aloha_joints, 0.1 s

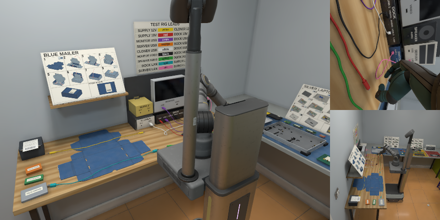R joints 29 57 -40 97 -56 -44 18, 385 -452 54, 6 -54 -84, 100 4 5, 11, tips 14 23 91, 15 56 92, 5 37 63. Torso joints 580. Base. Camera -639 595 753, 80 -45 -40, -50 -87 -1
[0.499, 0.993, -0.694, 1.700, -0.986, -0.767, 0.308, 0.14, 0.014, 0.023, 0.091, 0.015, 0.056, 0.092, 0.005, 0.037, 0.063, 0.580, 0.000, 0.000, 0.000]

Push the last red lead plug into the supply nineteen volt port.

[0.524, 1.062, -0.690, 1.663, -0.966, -0.807, 0.216, 0.13, 0.014, 0.023, 0.091, 0.014, 0.056, 0.091, 0.005, 0.037, 0.064, 0.580, 0.000, 0.000, 0.000]
